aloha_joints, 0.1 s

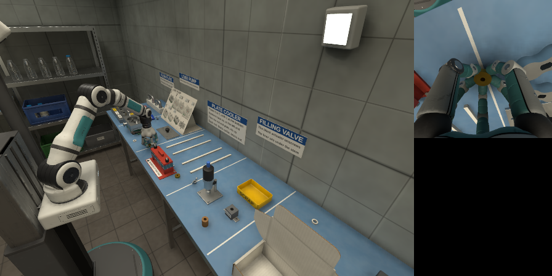R joints -45 41 88 0 51 18, 489 424 20, 0 0 -100, 89 45 0, 23, tips 0 -20 145, 20 -4 145, 12 15 144, -12 15 144, -19 -5 145. Torso joints 644. Base. Camera 323 -829 786, 38 77 -51, 90 -44 0
[-0.778, 0.708, 1.534, 0.001, 0.896, 0.306, 0.14, 0.000, -0.020, 0.145, 0.020, -0.004, 0.145, 0.012, 0.015, 0.144, -0.012, 0.015, 0.144, -0.019, -0.005, 0.145, 0.644, 0.000, 0.000, 0.000]

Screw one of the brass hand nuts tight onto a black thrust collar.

[-0.777, 0.682, 1.531, 0.001, 0.926, 0.306, 0.05, 0.000, 0.005, 0.127, -0.015, 0.004, 0.118, -0.010, -0.012, 0.118, 0.010, -0.012, 0.118, 0.016, 0.005, 0.117, 0.644, 0.000, 0.000, 0.000]
